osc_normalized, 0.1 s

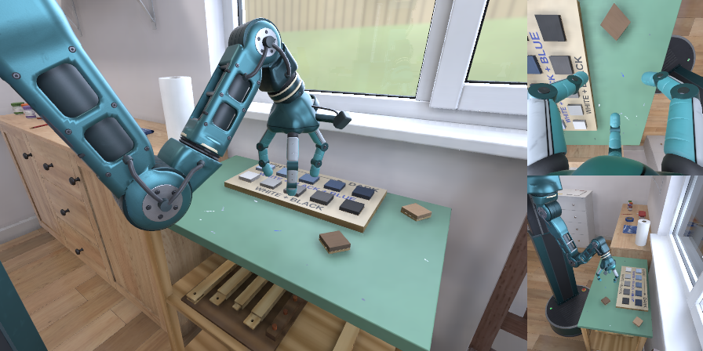R 431 151 886, 0 0 -100, -98 -22 0, 89, tips 0 -53 153, 46 26 153, -46 26 152. Base. Camera 275 -314 1107, 19 89 -41, 98 -22 -1

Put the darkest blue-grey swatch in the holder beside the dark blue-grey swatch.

done
